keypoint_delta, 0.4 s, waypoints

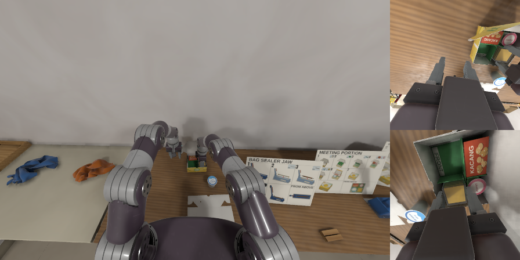R 49 828 523, 0 100 -1, -4 1 100, 53. L -131 739 514, 0 100 -1, 100 0 -2, 47. Base. Camera 1673, 0 69 72, 100 0 0

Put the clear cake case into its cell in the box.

R500503500499499506500499496 L500500500 B500500500
